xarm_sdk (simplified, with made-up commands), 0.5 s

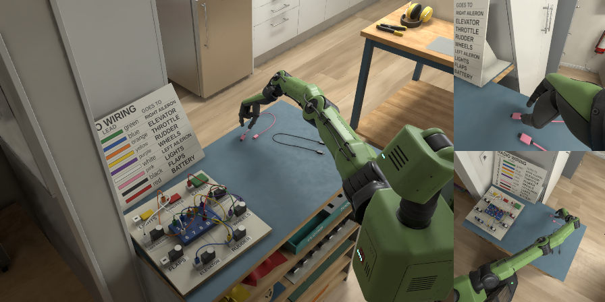R 303 -763 931, 30 42 -86, 74 -67 -7, 8, tips 15 31 124, 15 64 126, 7 43 74, -10 40 66. Base. Camera 469 539 1941, -5 -75 -66, -99 10 -4
arm.set_servo_cartesian([302.8, -763.1, 931.1, -175.3, -30.8, 45.3])
arm.set_gripper_position(70)
arm.move_thumb(15.0, 30.6, 124.2)
arm.move_index(15.4, 63.6, 125.8)
arm.move_middle(6.7, 43.3, 74.1)
arm.move_ring(-9.8, 40.1, 66.0)
base.move(0.0, 0.0, 0.0)

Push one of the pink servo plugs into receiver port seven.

arm.set_servo_cartesian([311.4, -750.9, 912.0, -171.9, -29.3, 44.5])
arm.set_gripper_position(71)
arm.move_thumb(14.5, 29.7, 124.3)
arm.move_index(15.3, 63.5, 125.8)
arm.move_middle(6.6, 43.4, 73.9)
arm.move_ring(-9.8, 40.1, 66.1)
